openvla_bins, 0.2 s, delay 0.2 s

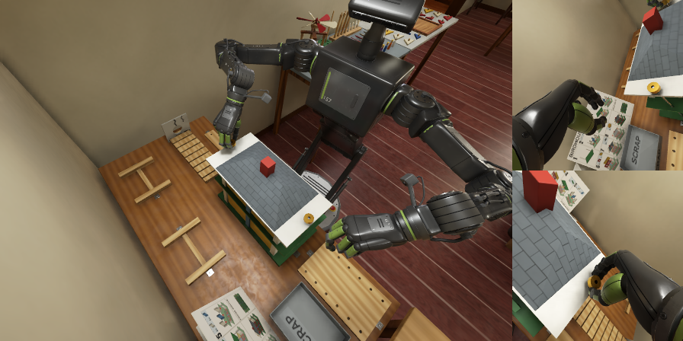R -89 -104 832, -3 57 82, -50 70 -51, 22, tips 15 28 124, 23 65 126, 7 65 125, -10 43 56, -22 42 51. L 195 174 533, -28 69 67, 96 25 15, 21, tips 15 -29 124, 24 -64 126, 7 -65 125, -10 -41 66, -22 -39 60. Base. Camera 939, 4 -57 -82

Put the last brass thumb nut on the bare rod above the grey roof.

128 129 129 128 128 128 18 128 128 128 128 128 128 128 128 128 128 128 128 128 128 128 128 128 128 128 128 128 55 128 128 128 128 128 128 128 128 128 128 128 128 128 128 128 128 128 128
